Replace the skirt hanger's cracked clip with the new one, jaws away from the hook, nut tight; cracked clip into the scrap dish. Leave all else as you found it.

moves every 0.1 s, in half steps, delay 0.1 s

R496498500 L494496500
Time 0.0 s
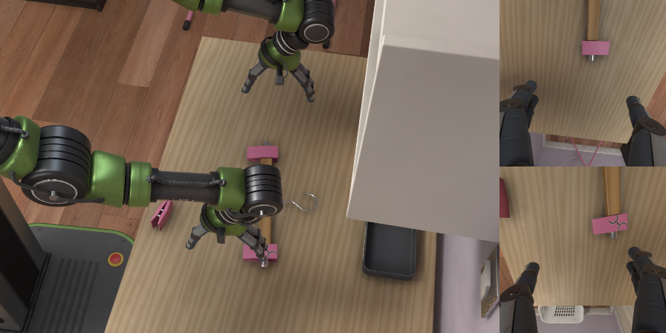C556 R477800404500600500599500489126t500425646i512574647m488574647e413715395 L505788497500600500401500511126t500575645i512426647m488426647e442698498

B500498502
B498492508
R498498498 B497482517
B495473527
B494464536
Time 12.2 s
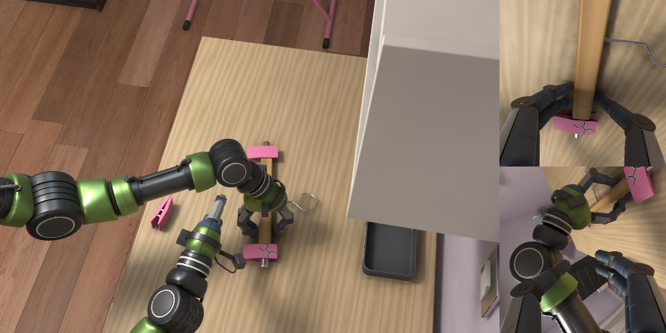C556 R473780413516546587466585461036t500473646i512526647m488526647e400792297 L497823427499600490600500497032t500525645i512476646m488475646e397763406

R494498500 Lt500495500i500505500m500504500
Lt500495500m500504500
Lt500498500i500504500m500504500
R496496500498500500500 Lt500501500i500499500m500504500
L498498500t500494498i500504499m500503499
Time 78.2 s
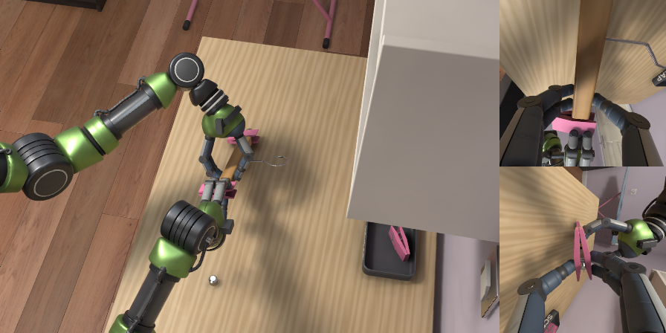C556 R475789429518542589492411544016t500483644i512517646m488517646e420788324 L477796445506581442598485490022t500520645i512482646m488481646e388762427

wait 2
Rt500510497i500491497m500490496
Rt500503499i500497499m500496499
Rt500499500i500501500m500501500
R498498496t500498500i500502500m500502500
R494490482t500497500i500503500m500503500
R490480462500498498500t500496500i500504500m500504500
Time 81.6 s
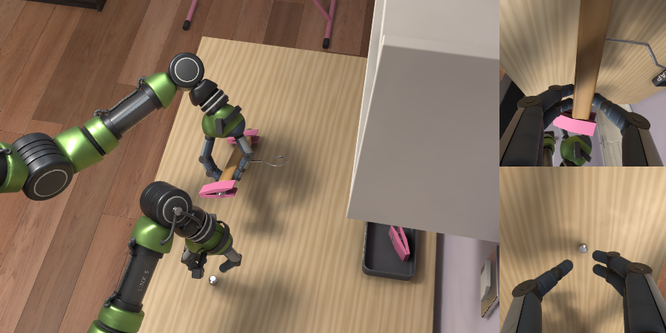C556 R470807398500600501401500516027t500477644i512522646m488522646e418787329 L477796445506581442598485490022t500520645i512482646m488481646e388762427

R500558496t500503500i500498500m500498500
R498572498t500498501i500501501m500502501
R498570498
R498556498
R498544498
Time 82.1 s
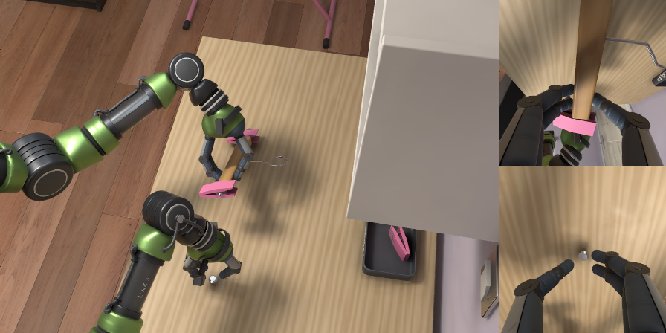C556 R470818398500600500401500515027t500478645i512521647m488522647e416788326 L477796445506581442598485490022t500520645i512482646m488481646e388762427

R498526498
hold
hold
R500500500
hold
hold
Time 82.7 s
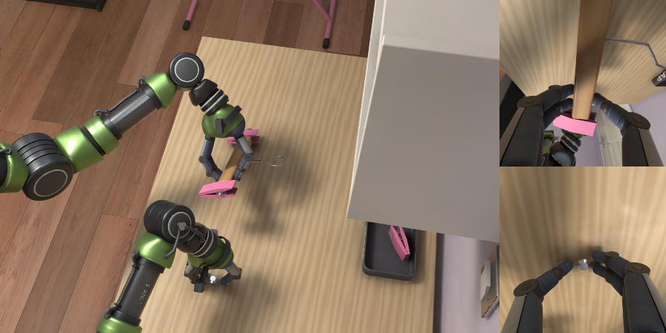C556 R470823398500600500401500515027t500477645i512522647m488522647e416789325 L477796445506581442598485490022t500520645i512482646m488481646e388762427

Rt500508500i500492500m500491500
R500498498500500498500t500501500i500499500m500498500
Rt500505499i500496499m500495499
Rt500505500i500495500m500494500
Rt500504500i500495500m500495500
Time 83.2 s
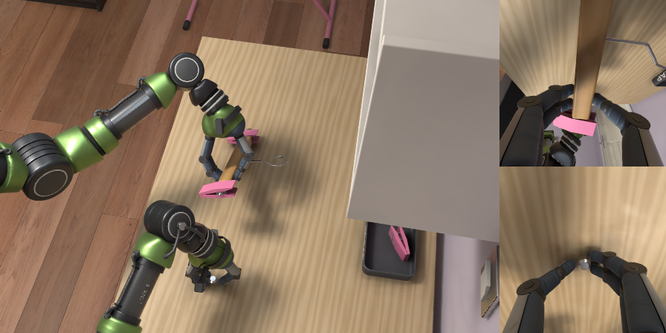C556 R470823398500600500401500515018t500482645i512518646m488517647e416789325 L477796445506581442598485490022t500520645i512482646m488481646e388762427

Rt500504500i500496500m500495500
R500500498t500501499i500499499m500499499
Rt500504498i500497498m500497498
Rt500508497i500494498m500494498
R500494498t500508497i500494498m500494498
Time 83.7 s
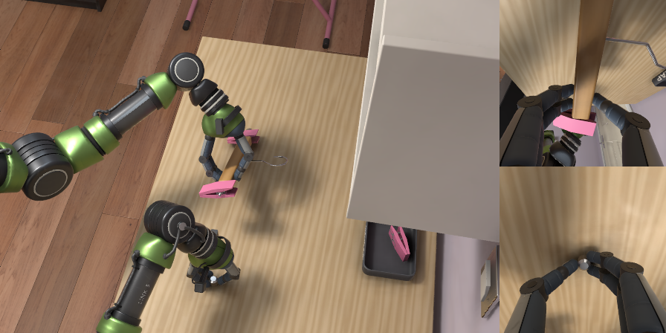C556 R470823398500600500401500515011t500485645i512514646m488513646e416789325 L477796445506581442598485490022t500520645i512482646m488481646e388762427

R498476498
R498454500504500498500i500493498m500494498
R498426504518498496500
R498406506536496490500
R500386514560496486500
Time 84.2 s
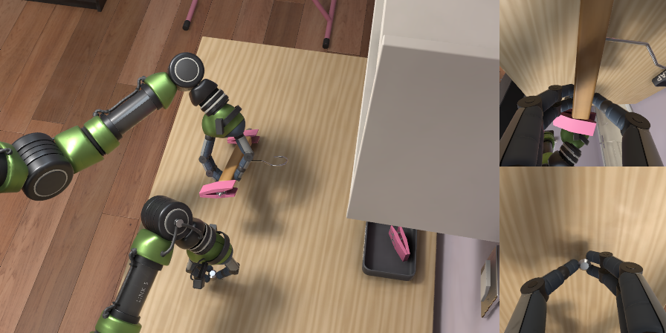C556 R470813398503600508401501515009t500486644i512513646m488512646e415789324 L477796446506581442598485490022t500520645i512482646m488481646e388762427

R500376524578494479500
R502376534590494477500
R502384542594494475500
R504402552592494477500
R506422560586494479500
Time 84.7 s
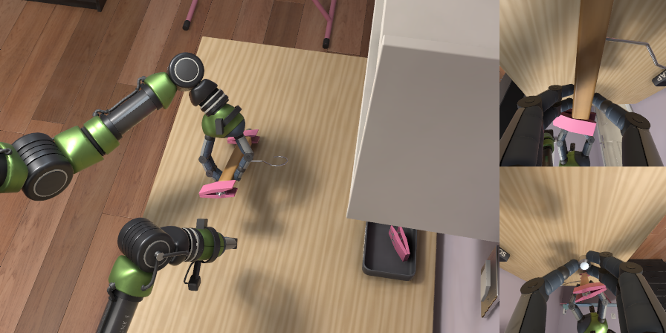C556 R471791406514580558401507513009t500486644i512513646m488512646e410791312 L477796445506581442598485490022t500520645i512482646m488481646e388762427

R508454562572494484500
R508480558554496486500
R508502550534498492500
R506510540
R504510526
